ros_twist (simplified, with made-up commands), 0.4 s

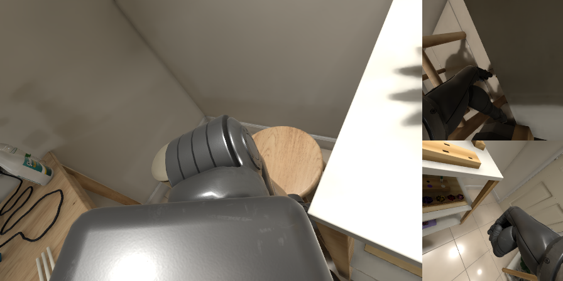R 489 -321 790, 0 0 -100, 100 -7 0, 0, tips 21 44 80, 17 48 125, 6 43 74, -10 40 66, -22 39 60. L 312 272 83, -51 -42 -75, -17 -81 56, 96, tips 15 12 123, 21 -104 125, 4 -107 125, -13 -107 122, -28 -105 102. Base. Head 86 49. Camera 235 77 1034, -32 66 -68, 87 -7 -48

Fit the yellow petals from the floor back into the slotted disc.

right_twist: {linear: {x: 0.000, y: 0.000, z: 0.000}, angular: {x: 0.00, y: 0.00, z: 0.00}}
right_gripper: {position: 0.000}
right_thumb: {thumb_x: 0.000, thumb_y: 0.000, thumb_z: 0.000}
right_index: {index_x: 0.000, index_y: 0.000, index_z: 0.000}
right_middle: {middle_x: 0.000, middle_y: 0.000, middle_z: 0.000}
right_ring: {ring_x: 0.000, ring_y: 0.000, ring_z: 0.000}
right_little: {little_x: 0.000, little_y: 0.000, little_z: 0.000}
left_twist: {linear: {x: -0.009, y: 0.032, z: -0.001}, angular: {x: 0.08, y: 0.04, z: -0.68}}
left_gripper: {position: 0.096}
left_thumb: {thumb_x: 0.000, thumb_y: 0.000, thumb_z: 0.000}
left_index: {index_x: 0.000, index_y: 0.000, index_z: 0.000}
left_middle: {middle_x: 0.000, middle_y: 0.000, middle_z: 0.000}
left_ring: {ring_x: 0.000, ring_y: 0.000, ring_z: 0.000}
left_little: {little_x: 0.000, little_y: 0.000, little_z: 0.000}
cmd_vel: {linear: {x: 0.000, y: 0.000}, angular: {z: 0.000}}
head: {pan: 0.00, tilt: 0.00}
